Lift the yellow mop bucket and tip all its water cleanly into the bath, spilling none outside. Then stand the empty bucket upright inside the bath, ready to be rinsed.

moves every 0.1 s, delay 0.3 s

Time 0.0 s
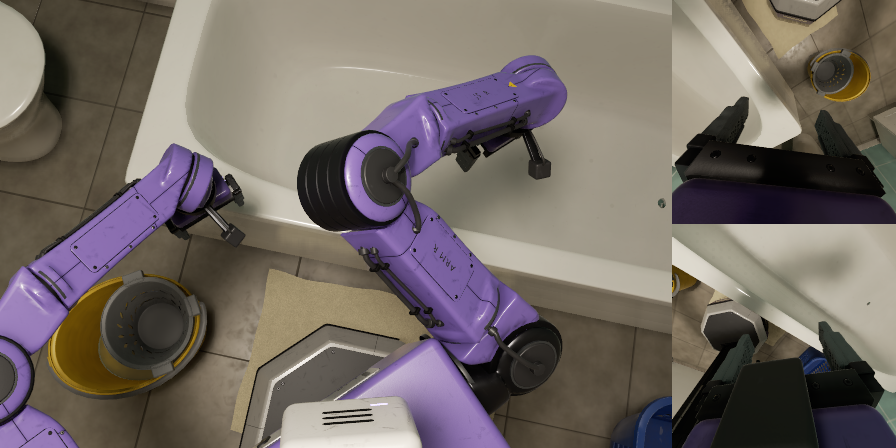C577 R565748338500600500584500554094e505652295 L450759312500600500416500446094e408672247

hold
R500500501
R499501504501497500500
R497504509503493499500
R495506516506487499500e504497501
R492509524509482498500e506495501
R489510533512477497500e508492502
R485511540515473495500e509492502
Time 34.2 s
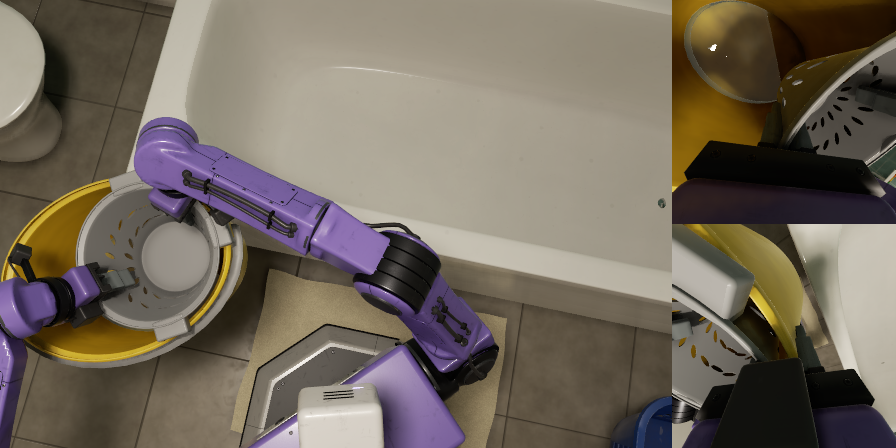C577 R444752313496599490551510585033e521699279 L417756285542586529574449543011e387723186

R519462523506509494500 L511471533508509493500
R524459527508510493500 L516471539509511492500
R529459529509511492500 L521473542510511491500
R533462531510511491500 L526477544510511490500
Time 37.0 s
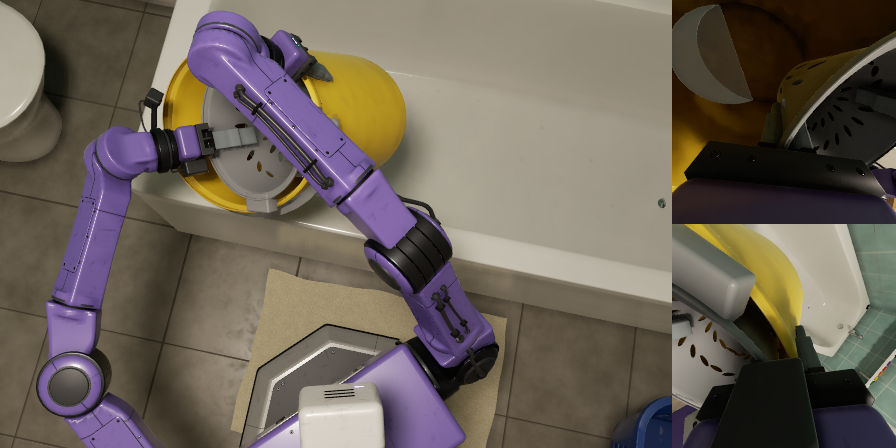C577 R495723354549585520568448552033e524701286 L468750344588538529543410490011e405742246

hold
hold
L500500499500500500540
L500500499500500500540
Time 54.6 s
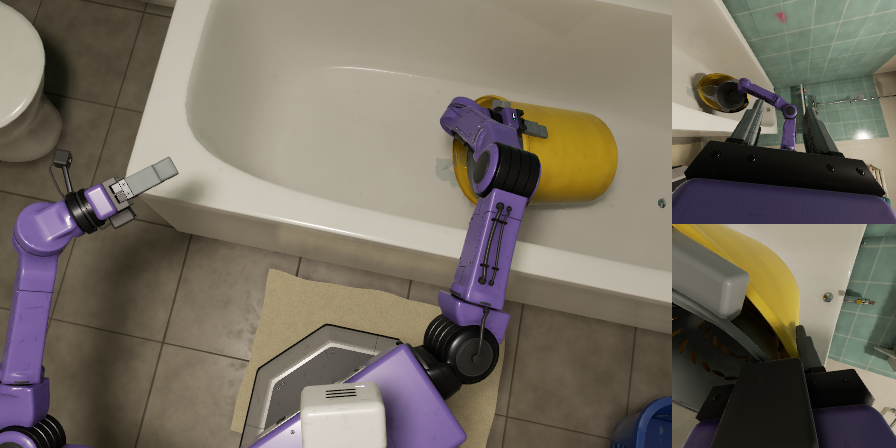C577 R619841376589546497545413519034e572749326 L439739328586506550522406473055e382759220

hold
hold
hold
hold
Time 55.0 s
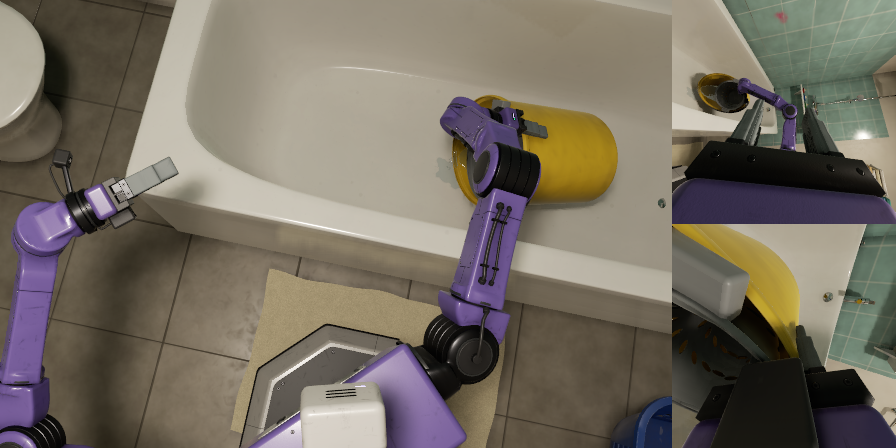C577 R619841376589546497545413518034e572749326 L439739328586506550522406473055e382759220

hold
hold
hold
hold
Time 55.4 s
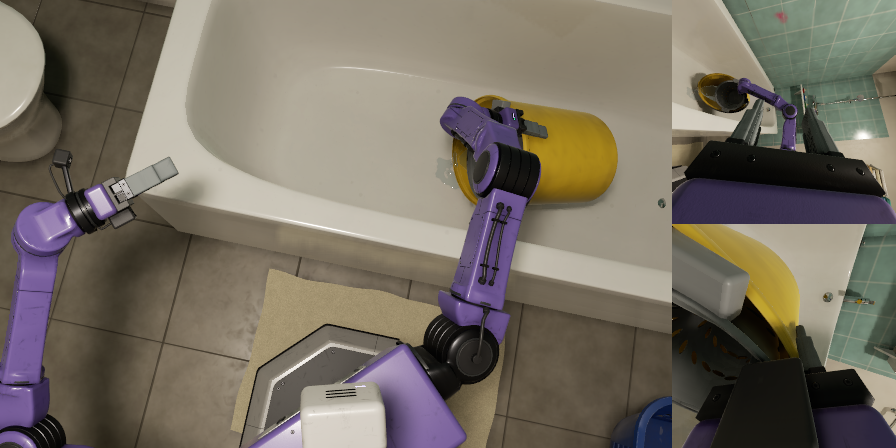C577 R619841376589546497545413519034e572749326 L439739328586506550522406473055e382759220

hold
hold
hold
hold
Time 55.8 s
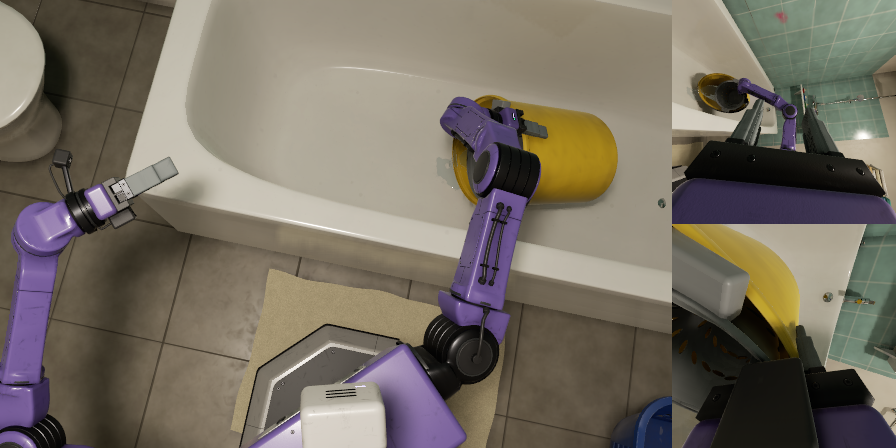C577 R619841376589546497545413518034e572749326 L439739328586506550522406473055e382759220

hold
hold
hold
hold
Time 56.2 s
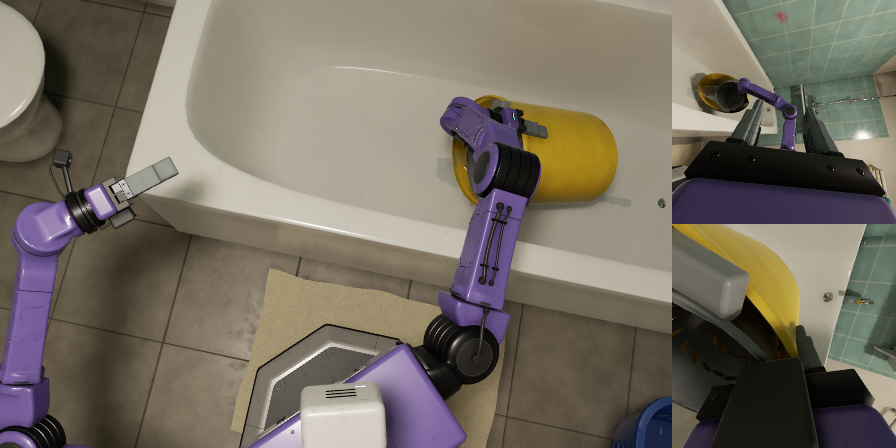C577 R619841376589546497545413518034e572749326 L439739328586506550522406473055e382759220

hold
hold
hold
hold
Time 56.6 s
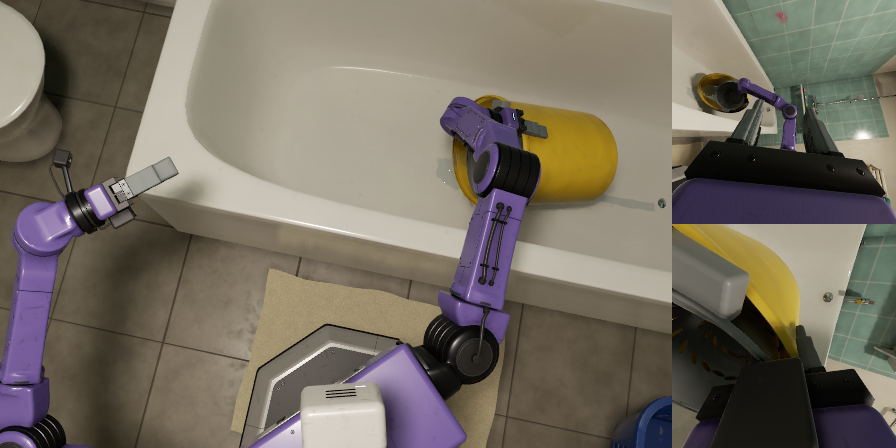C577 R619841376589546497545413518034e572749326 L439739328586506550522406473055e382759220

hold
hold
hold
hold
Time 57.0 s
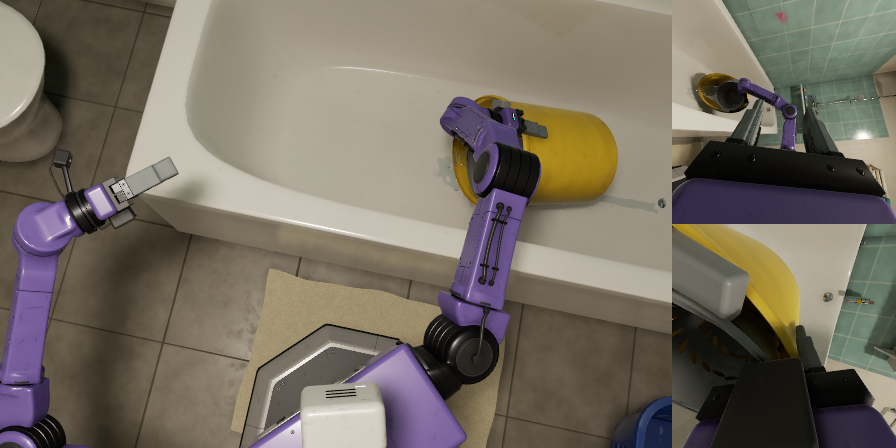C577 R619841376589546497545413518034e572749326 L439739328586506550522406473055e382759220

hold
hold
hold
hold
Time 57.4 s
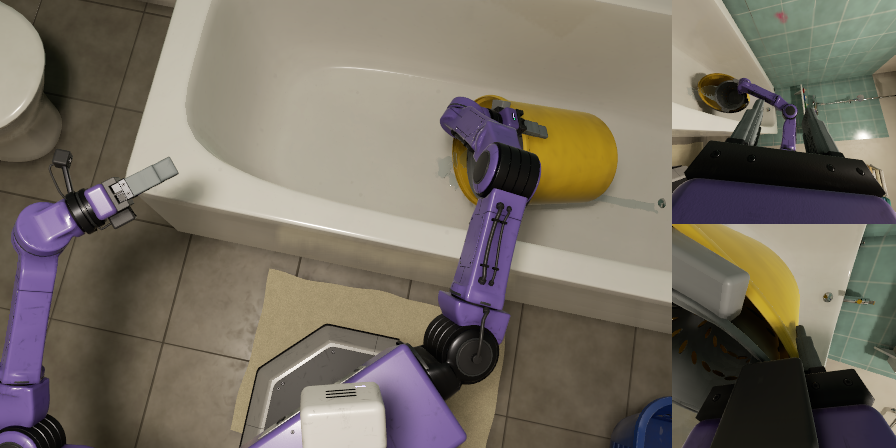C577 R619841376589546497545413518034e572749326 L439739328586506550522406473055e382759220

hold
hold
hold
hold
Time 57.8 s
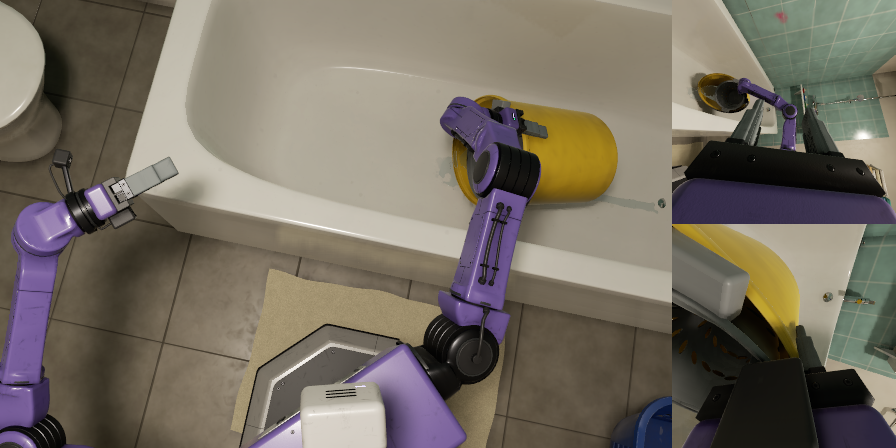C577 R619841376589546497545413518034e572749326 L439739328586506550522406473055e382759220

hold
R499494499501500496500
hold
hold
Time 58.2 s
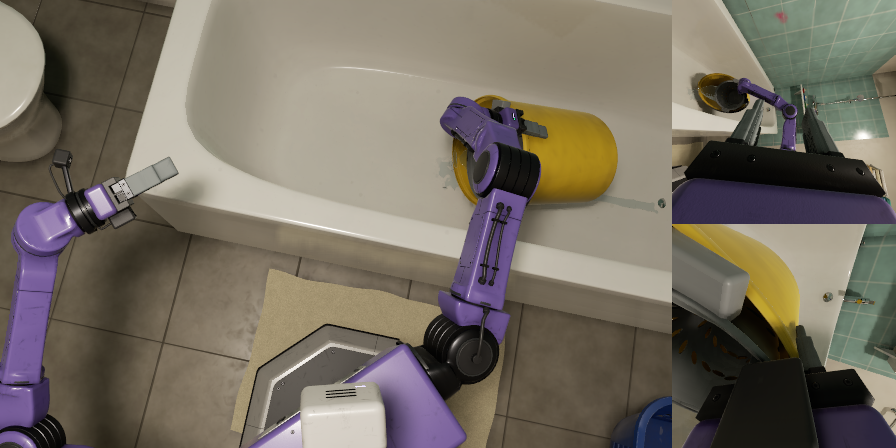C577 R619841376589546497545413518034e572749326 L439739328586506550522406473055e382759220

hold
hold
hold
hold
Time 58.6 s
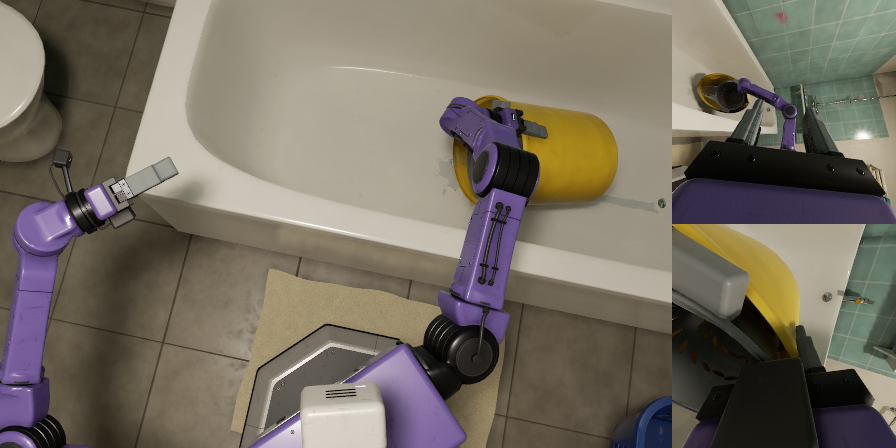C577 R619841376589545497545413519034e572749326 L439739328586506550522406473055e382759220

hold
hold
hold
hold
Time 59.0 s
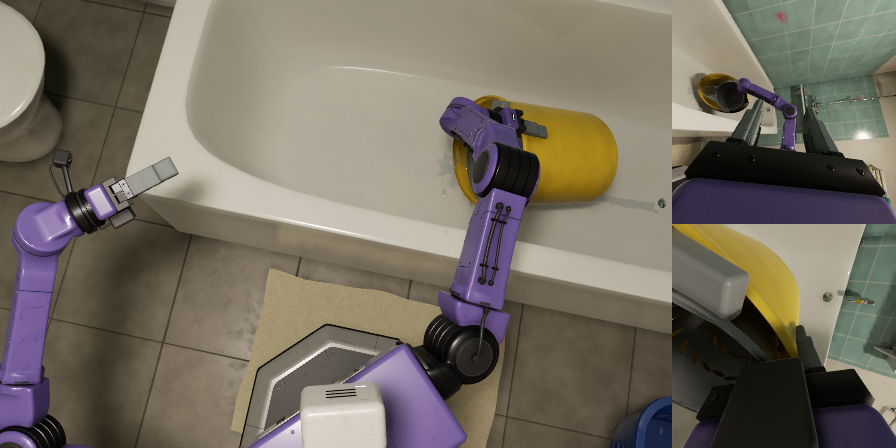C577 R619841376589545497545413519034e572749326 L439739328586506550522406473055e382759220

hold
hold
hold
hold
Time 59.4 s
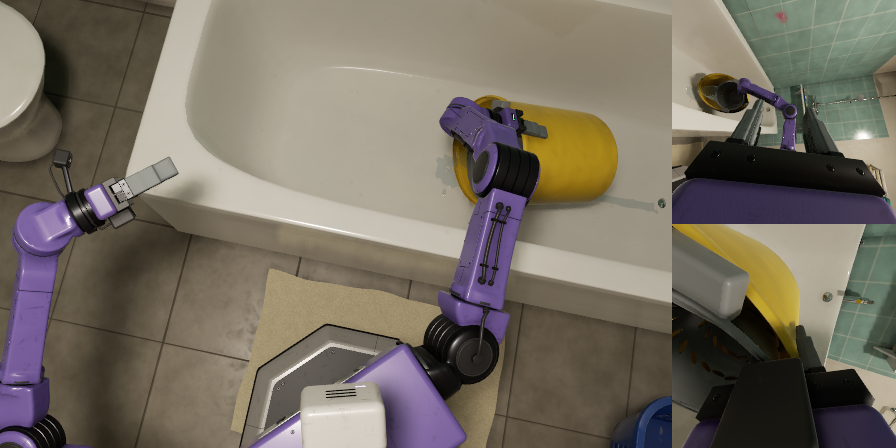C577 R619841376589545497545413519034e572749326 L439739328586506550522406473055e382759220

hold
hold
hold
hold
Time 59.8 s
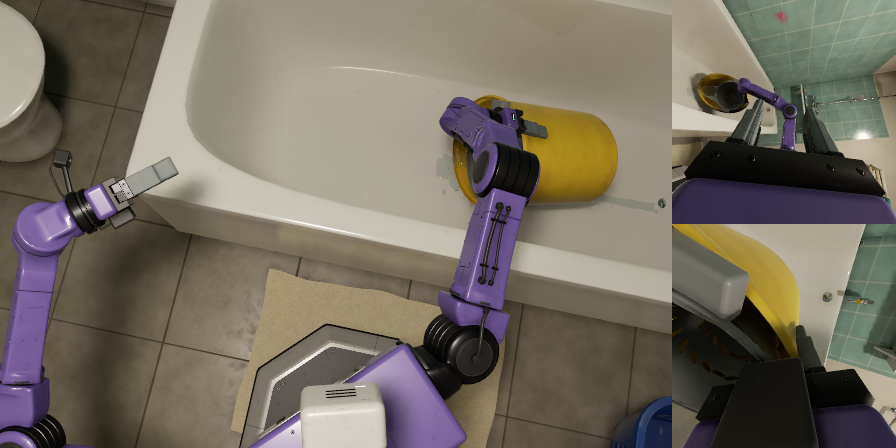C577 R619841376589545497545413519034e572749326 L439739328586506550522406473055e382759220

hold
hold
hold
hold
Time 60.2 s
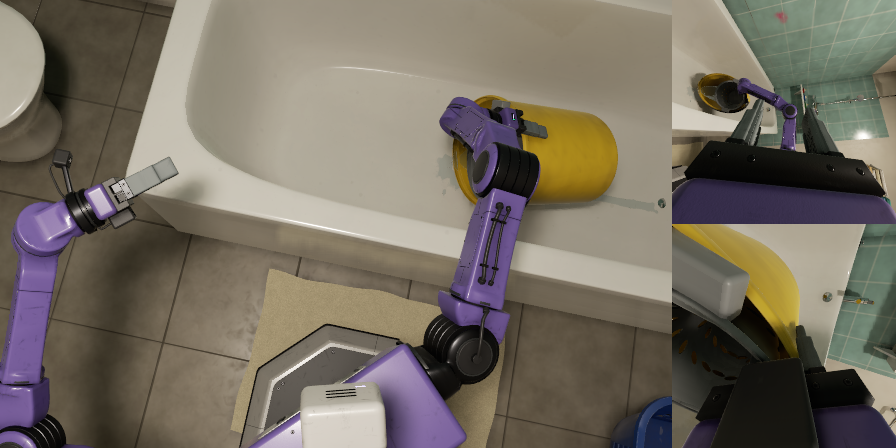C577 R619841376589545497545413519034e572749326 L439739328586506550522406473055e382759220

hold
hold
hold
R500495500501500496500
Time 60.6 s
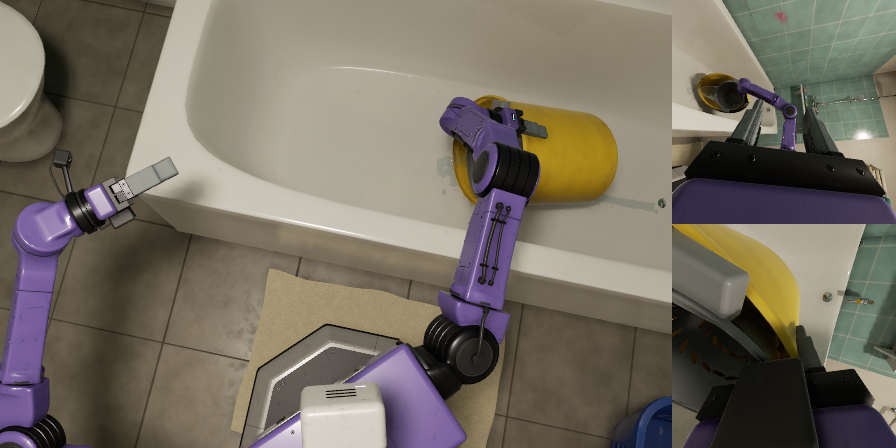C577 R619841376589545497545413519034e572749326 L439739328586506550522406473055e382759220

hold
hold
hold
hold
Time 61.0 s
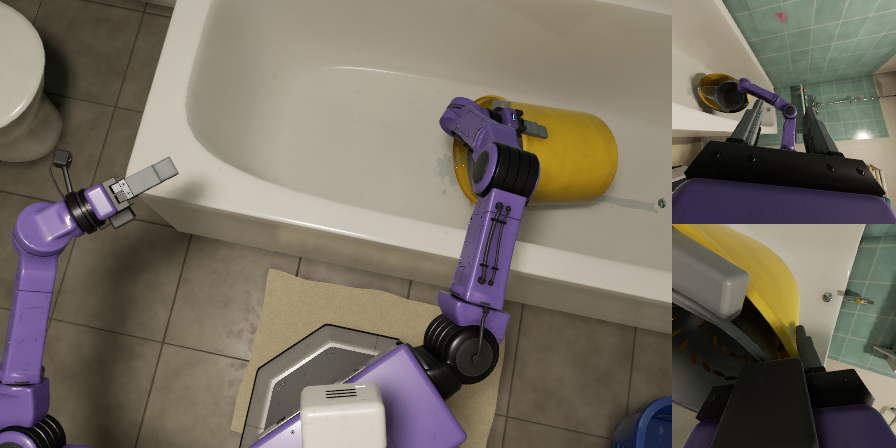C577 R619841376589545497545412518034e571749326 L439739328586506550522406473055e382759220

hold
R499494499
hold
hold
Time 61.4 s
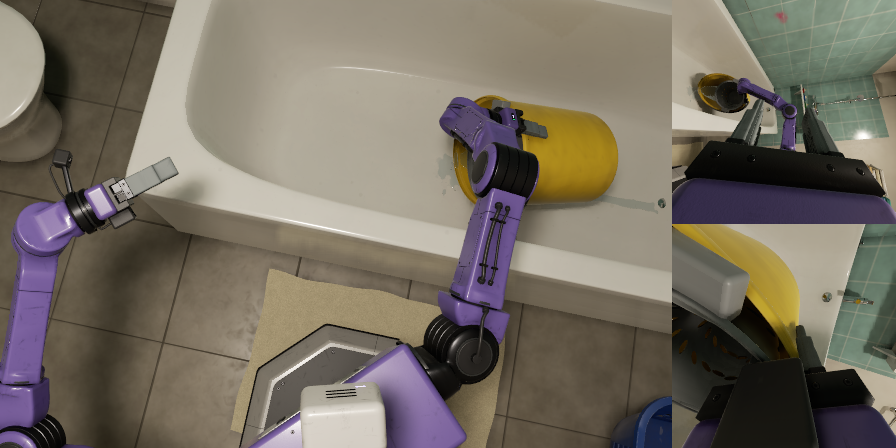C577 R619841376589545497544412519034e571749326 L439739328586506550522406473055e382759220

hold
hold
hold
hold
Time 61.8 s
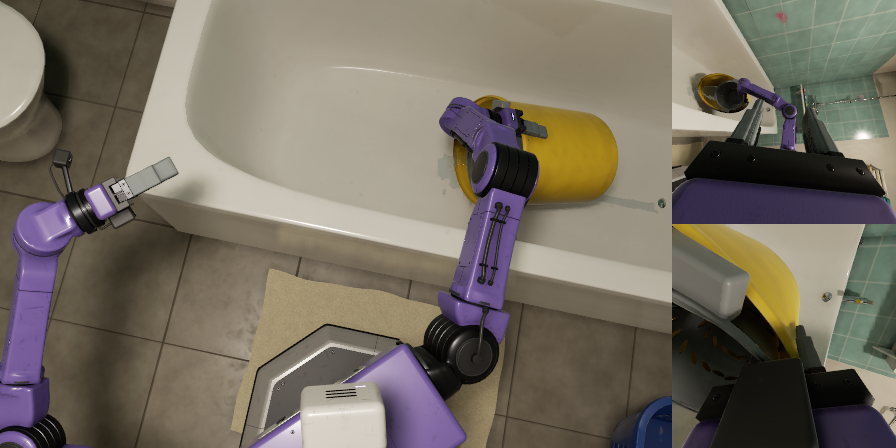C577 R619841376589545497544412519034e571749326 L439739328586506550522406473055e382759220

hold
hold
hold
hold
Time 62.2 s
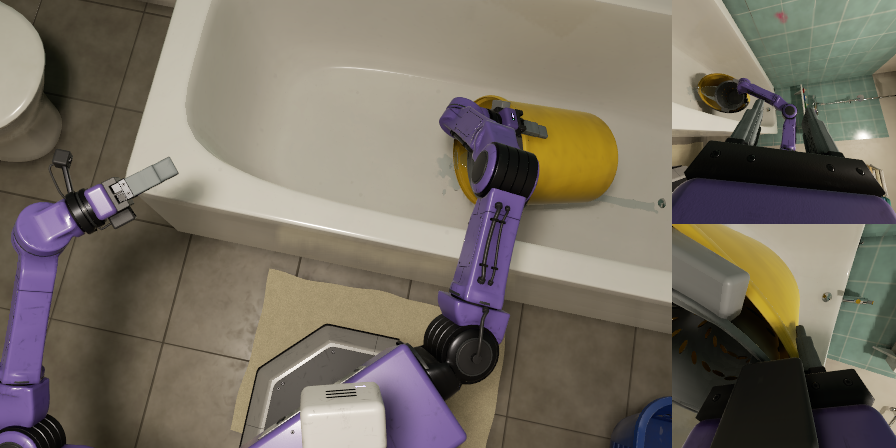C577 R619841376589545497544412519034e571749326 L439739328586506550522406473055e382759220

hold
hold
hold
hold
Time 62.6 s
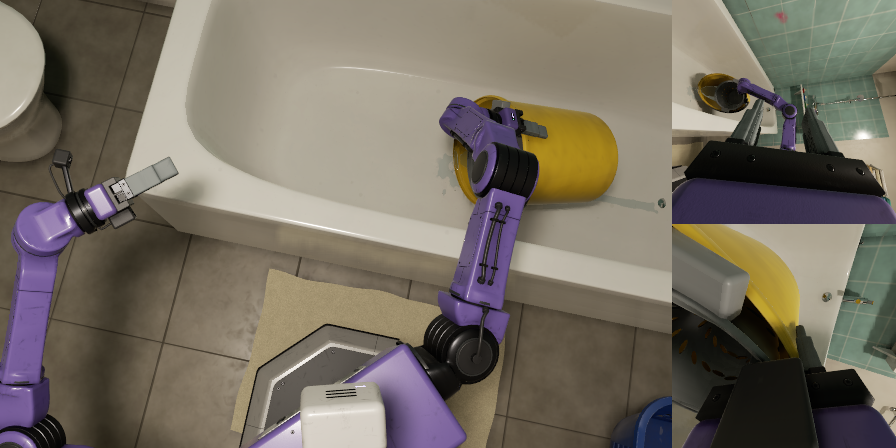C577 R619841376589545497544412519034e571749326 L439739328586506550522406473055e382759220

hold
hold
hold
hold
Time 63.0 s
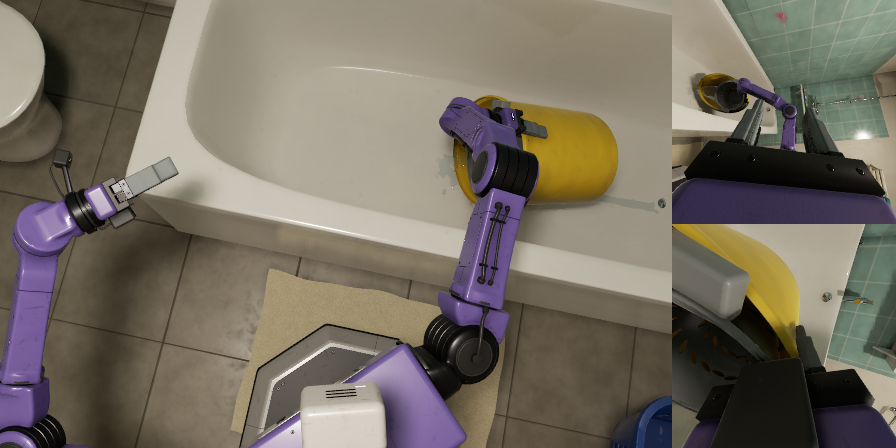C577 R619841376589545497544412519034e571749326 L439739328586506550522406473055e382759220

hold
hold
hold
hold
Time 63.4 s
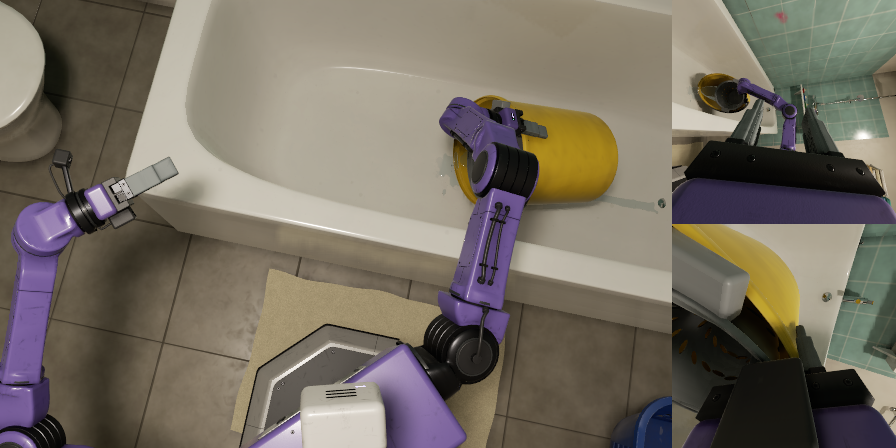C577 R619841376589545497544412519034e571749326 L439739328586506550522406473055e382759220

hold
R499494499501500496500
hold
hold
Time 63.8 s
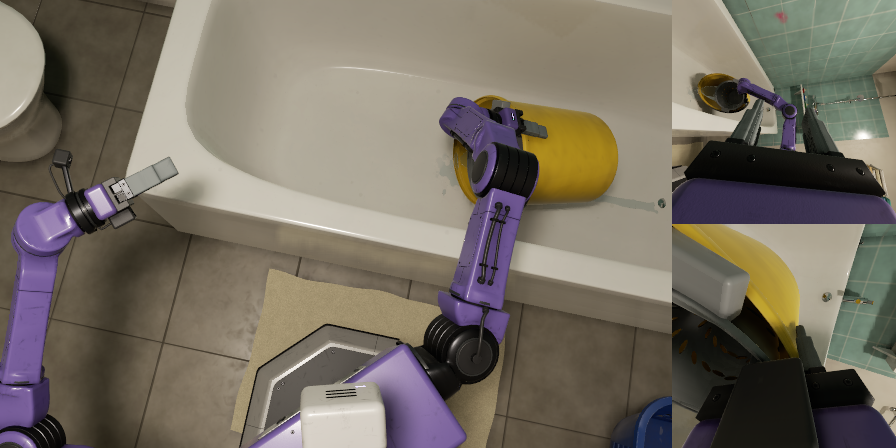C577 R619841376589545497544412519034e571749326 L439739328586506550522406473055e382759220

hold
hold
hold
hold
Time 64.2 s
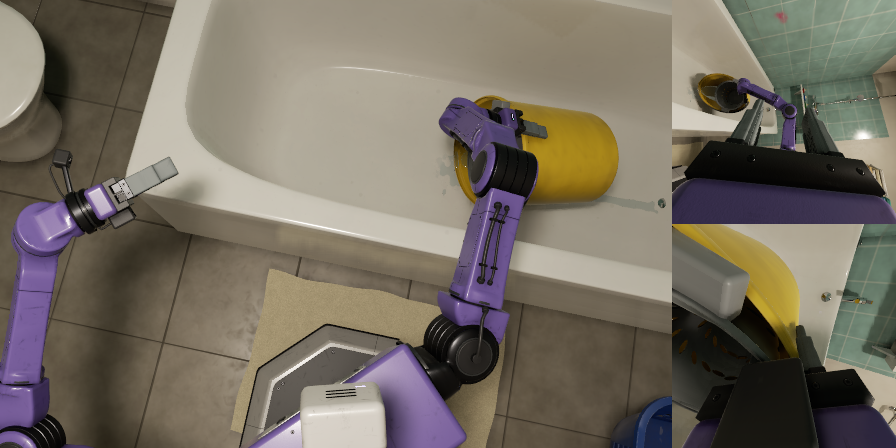C577 R619841376590544497544412519034e571749326 L439739328586506550522406473055e382759220

hold
R500495500
hold
hold
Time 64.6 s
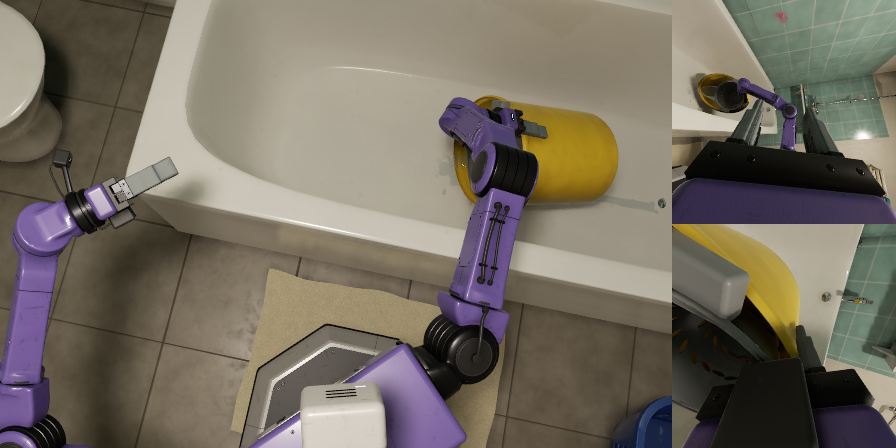C577 R619841376590544497544412519034e571749326 L439739328586506550522406473055e382759220

hold
R499494499
hold
hold
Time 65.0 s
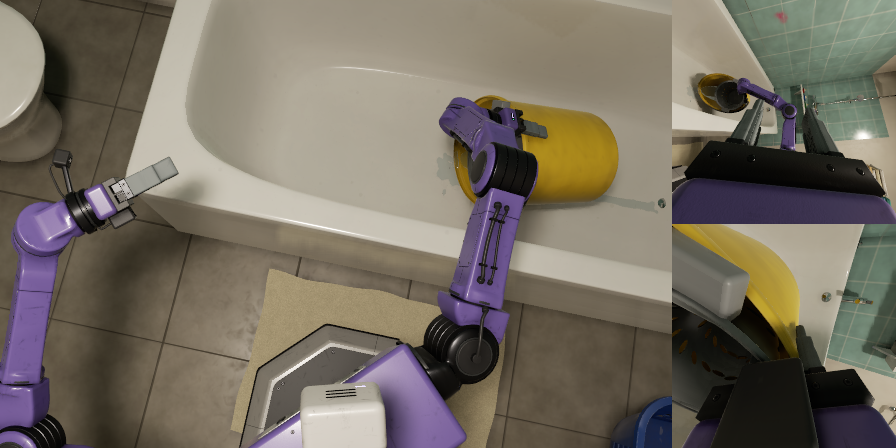C577 R619841376590544497544412519034e571749326 L439739328586506550522406473055e382759220

hold
hold
hold
hold
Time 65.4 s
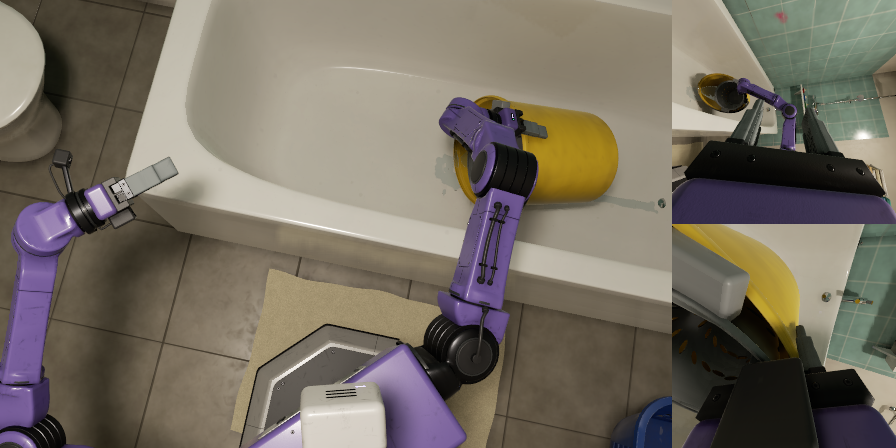C577 R619841376590544497544412519034e571749326 L439739328586506550522406473055e382759220

hold
hold
hold
hold
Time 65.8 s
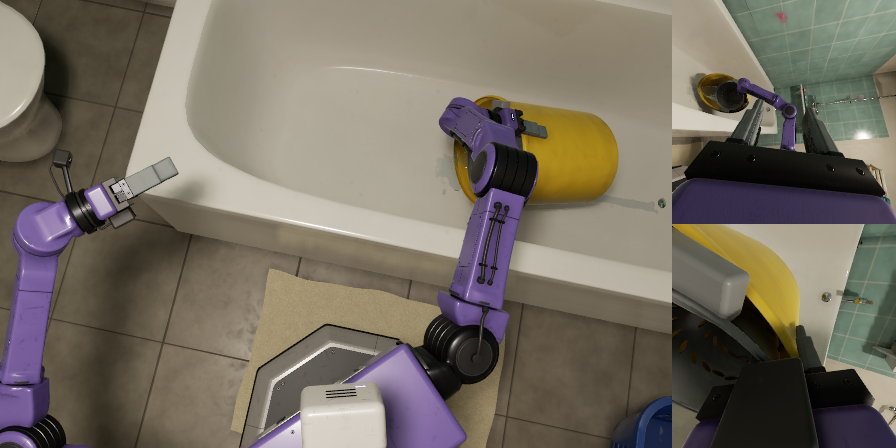C577 R619841376590544497544412519034e571749326 L439739328586506550522406473055e382759220

hold
hold
R500494500501500496500
hold
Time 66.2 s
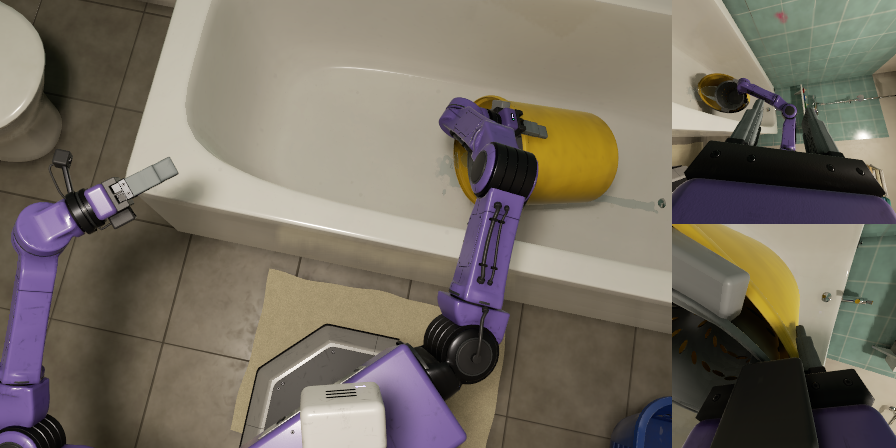C577 R619841376590544497544412519034e571749326 L439739328586506550522406473055e382759220

hold
R499495499
hold
hold
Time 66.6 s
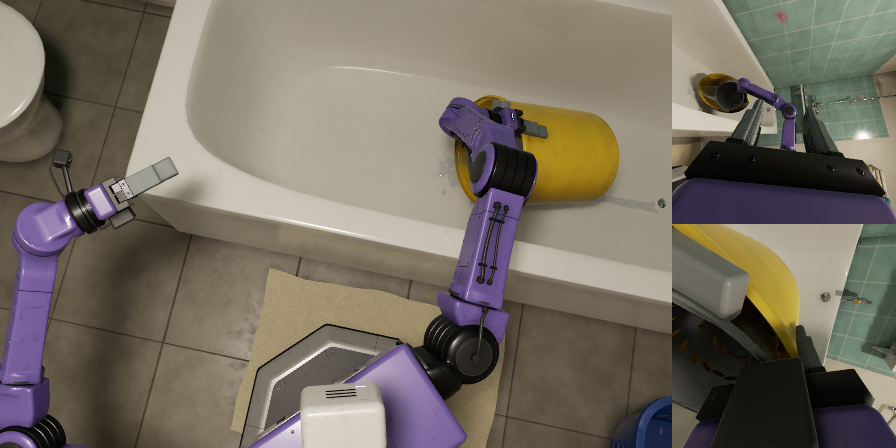C577 R619841376590544497543412519034e571749326 L439739328586506550522406473055e382759220

hold
hold
hold
hold
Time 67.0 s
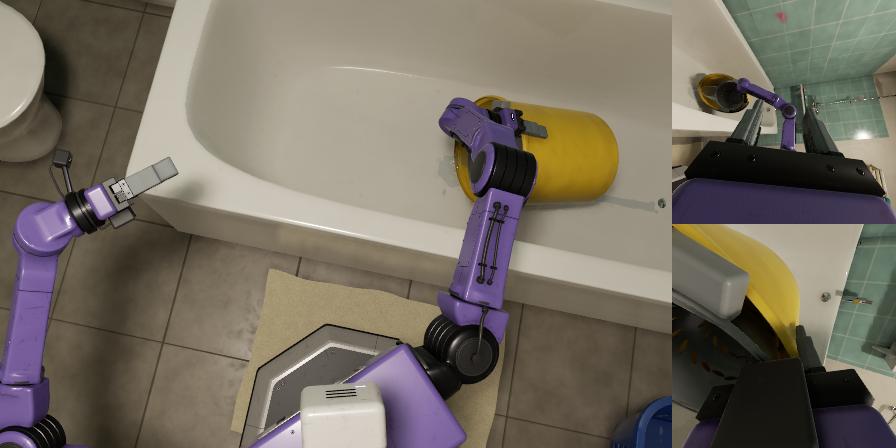C577 R619841376590544497544412519034e571749326 L439739328586506550522406473055e382759220

hold
hold
hold
hold
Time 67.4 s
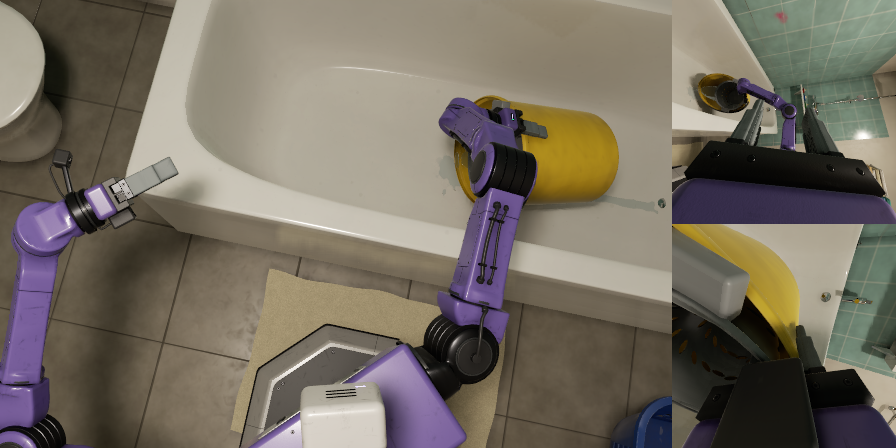C577 R619841376590544497543412519034e571749326 L439739328586506550522406473055e382759220

hold
hold
hold
hold
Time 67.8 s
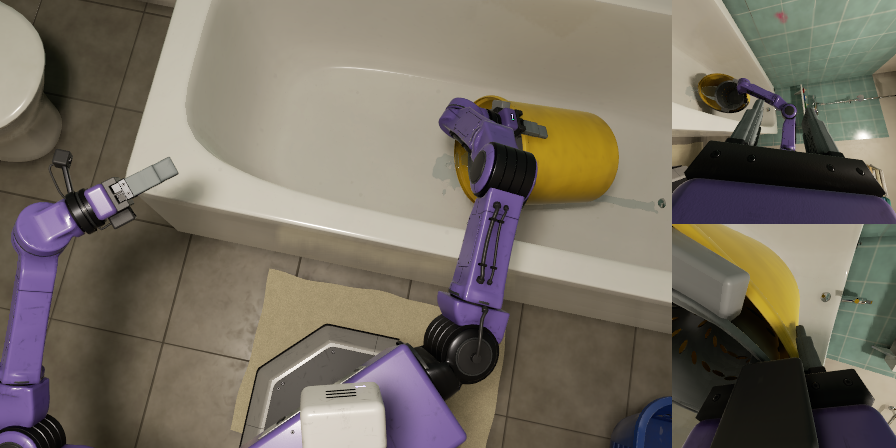C577 R619841376590544497543412519034e571749326 L439739328586506550522406473055e382759220

hold
hold
hold
hold
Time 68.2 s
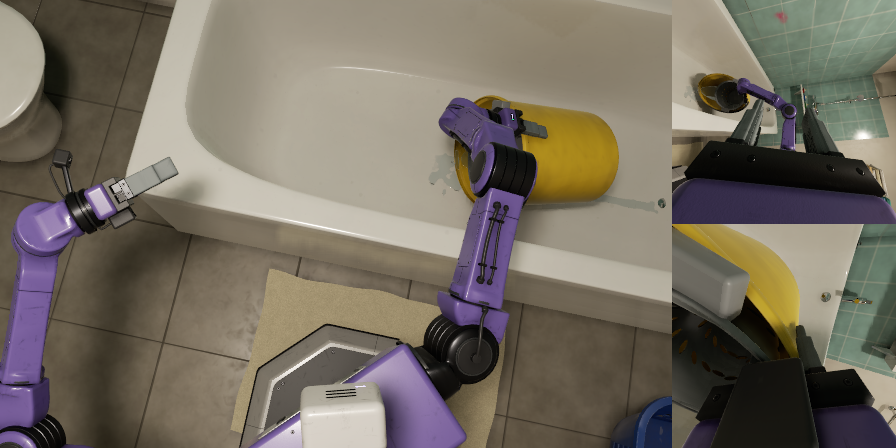C577 R619841376590544497543412519034e571749326 L439739328586506550522406473055e382759220

hold
hold
hold
hold
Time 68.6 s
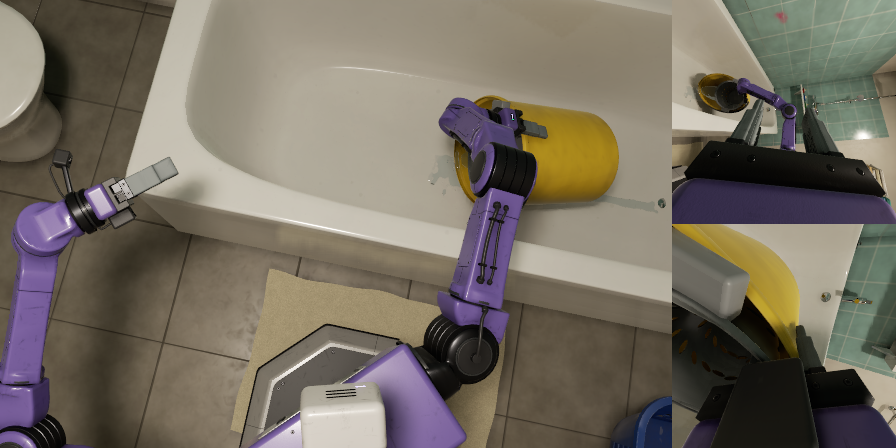C577 R619841376590544497543412519034e571749326 L439739328586506550522406473055e382759220

hold
R499494499502500496500
hold
hold
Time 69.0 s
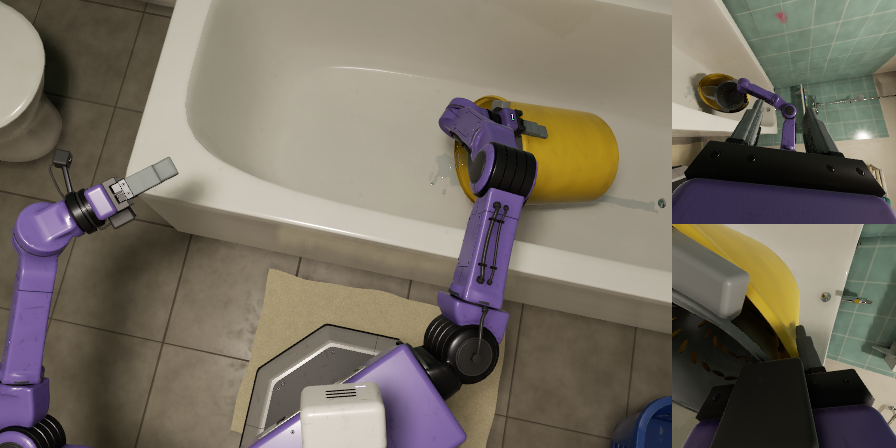C577 R619841376590544497543412519034e571749326 L439739328586506550522406473055e382759220

hold
hold
hold
hold
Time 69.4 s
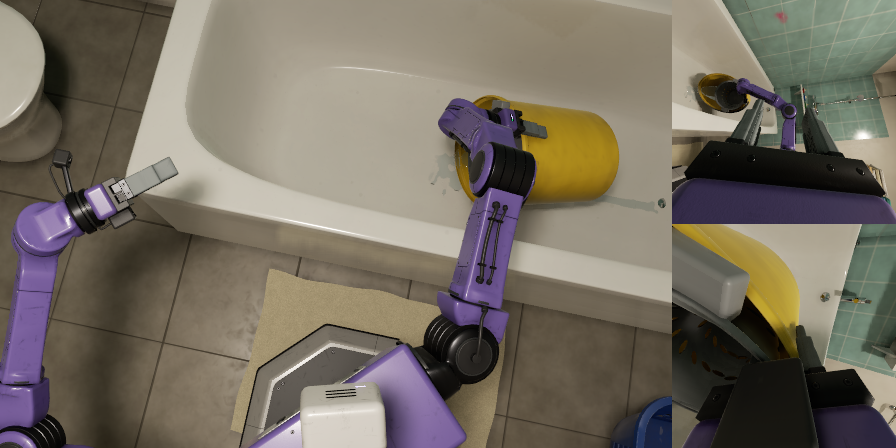C577 R619841376590543498543411518034e570749326 L439739328586506550522406473055e382759220

hold
hold
hold
hold
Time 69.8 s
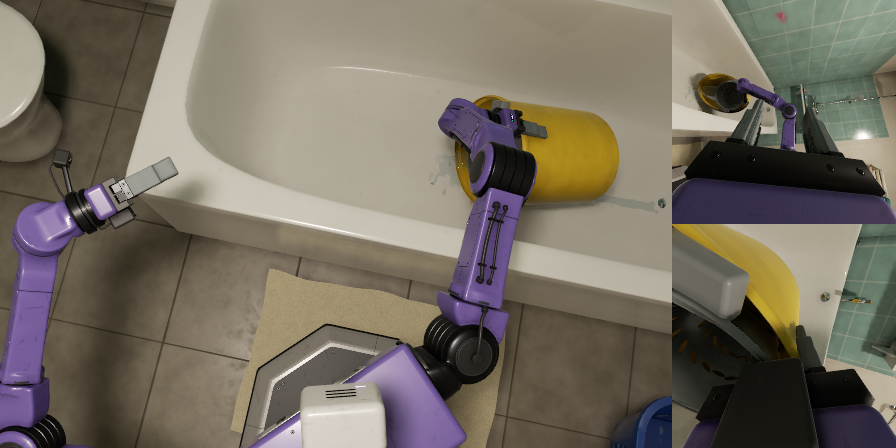C577 R619841376590543498543412518034e570749326 L439739328586506550522406473055e382759220

hold
hold
hold
hold
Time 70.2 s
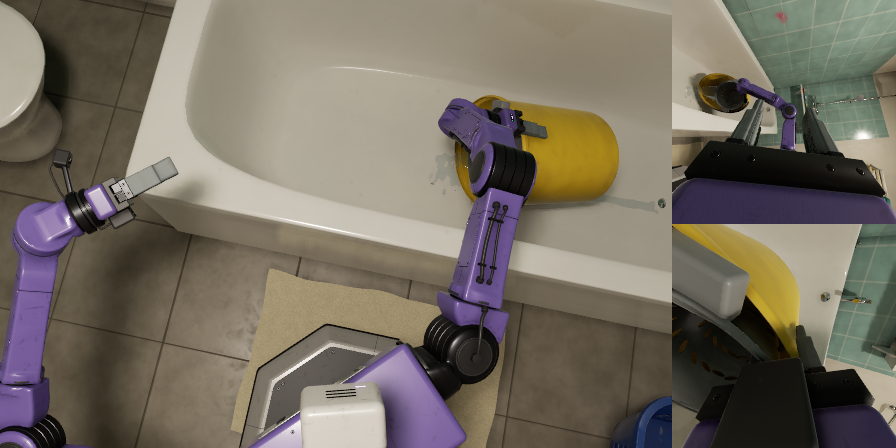C577 R619841376590543498543412518034e570749326 L439739328586506550522406473055e382759220

hold
hold
hold
hold
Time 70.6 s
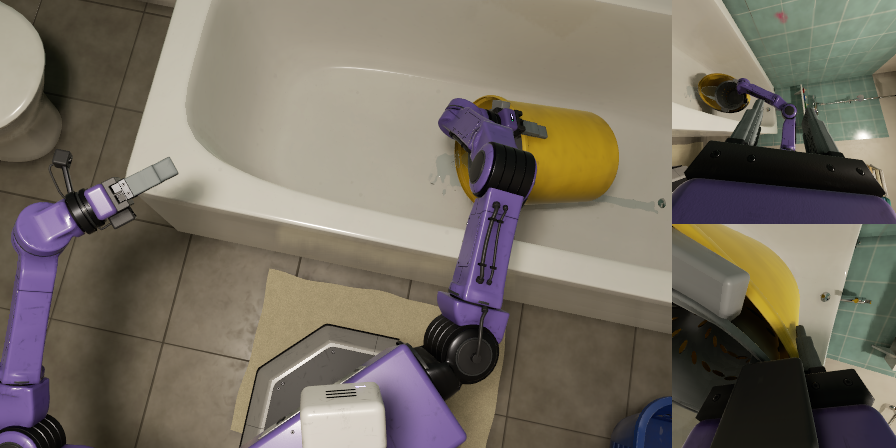C577 R619841376590543498543412518034e570749326 L439739328586506550522406473055e382759220

hold
hold
hold
R500495500501500496500
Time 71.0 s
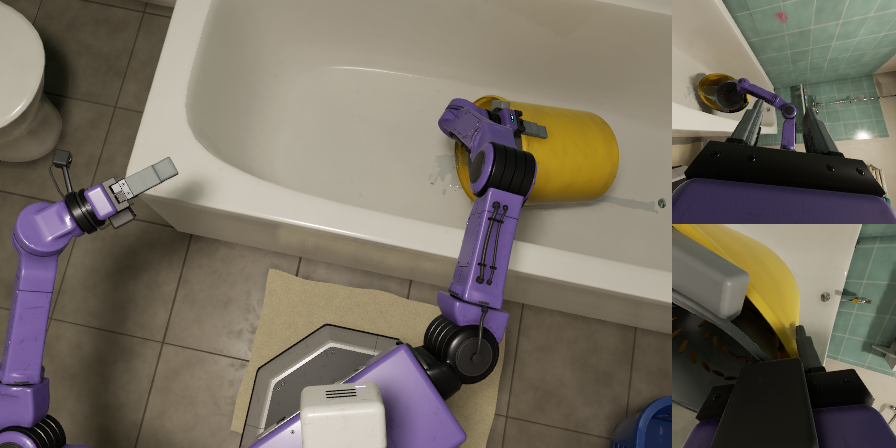C577 R619841376590543498543412518034e570749326 L439739328586506550522406473055e382759220

hold
hold
hold
R499494499
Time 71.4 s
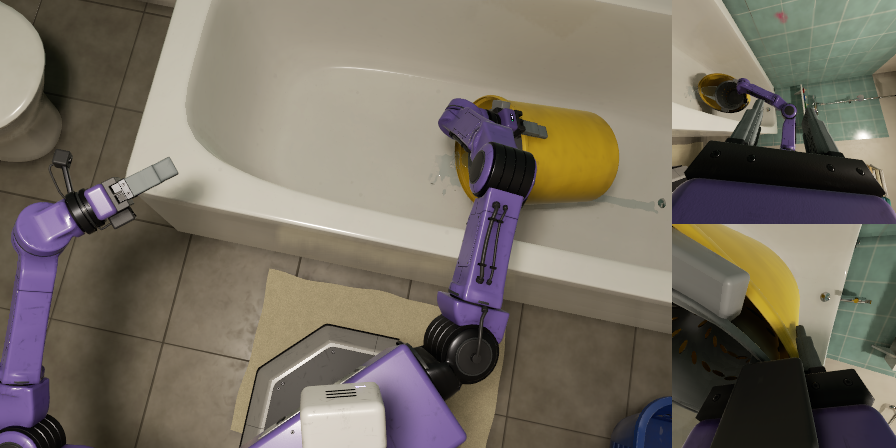C577 R619841376590543498543411518034e570749326 L439739328586506550522406473055e382759220

hold
hold
hold
hold
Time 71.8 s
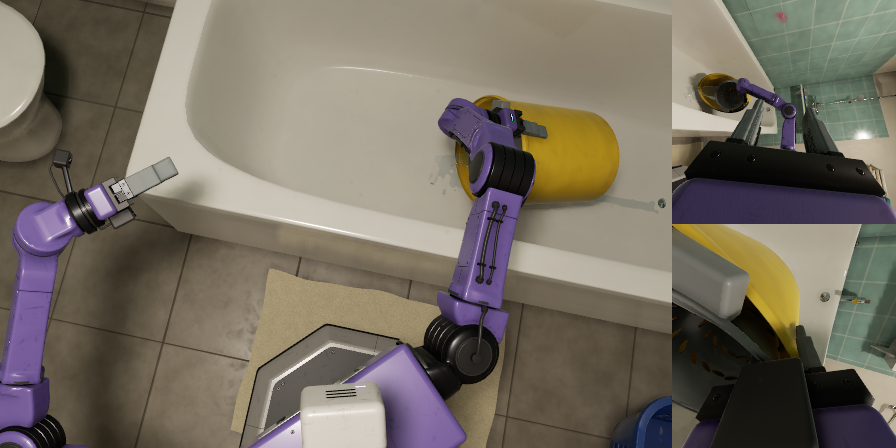C577 R619841376590543498543411518034e570750327 L439739328586506550522406473055e382759220

hold
hold
hold
hold
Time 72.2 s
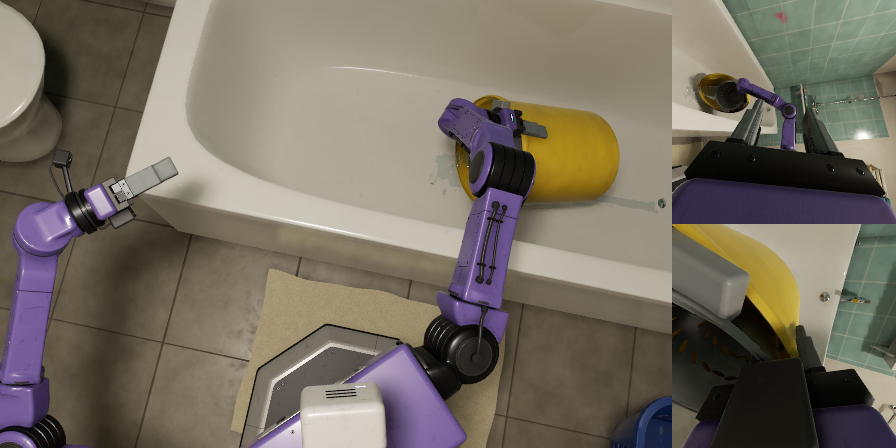C577 R619841376590543498543411518034e570750327 L439739328586506550522406473055e382759220

hold
hold
hold
hold
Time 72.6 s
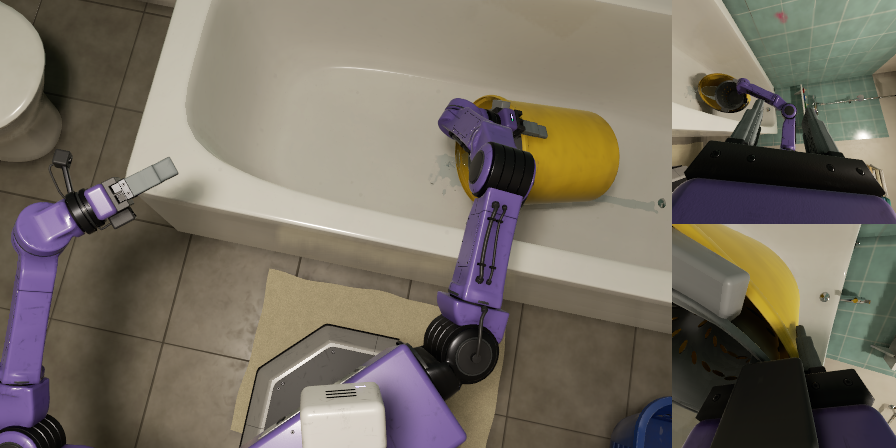C577 R619841376590543498543411518034e570750327 L439739328586506550522406473055e382759220

hold
hold
hold
hold
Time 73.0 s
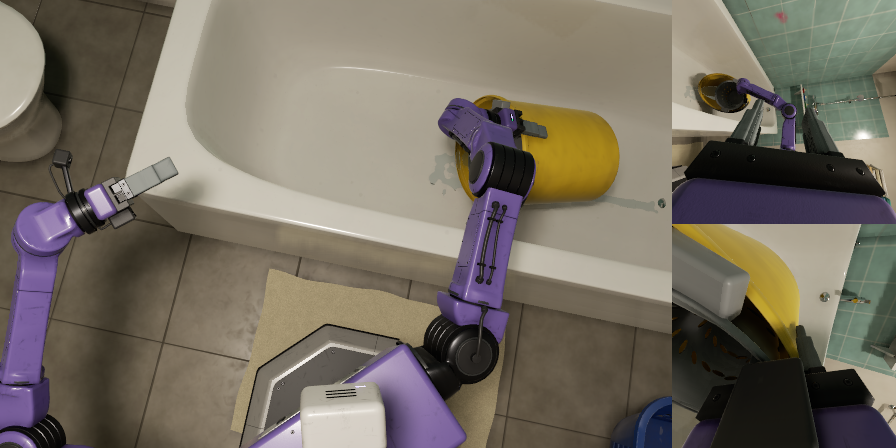C577 R619841376590543498543411518034e570750327 L439739328586506550522406473055e382759220

hold
hold
hold
hold
